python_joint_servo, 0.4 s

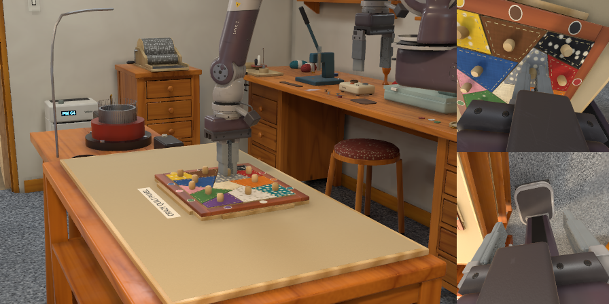R joints -29 17 20 115 0 29 29, 349 -26 1103, 0 0 -100, 0 -100 0, 94. L joints 23 66 8 90 0 16 -36, 444 352 886, 0 0 -100, -23 -97 0, 13. Torso joints 864. Base. Camera -590 1209 1281, 74 -62 -26, -64 -77 0
right.servo_j([-0.512, 0.293, 0.341, 2.002, -0.001, 0.507, 0.513])
right.gripper.move(0.094)
left.servo_j([0.402, 1.156, 0.137, 1.571, 0.004, 0.277, -0.637])
left.gripper.move(0.013)
torso.move(0.864)
base.move(0.000, 0.000, 0.000)

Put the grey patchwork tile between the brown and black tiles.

left.servo_j([0.400, 1.155, 0.139, 1.573, -0.009, 0.268, -0.623])
left.gripper.move(0.028)
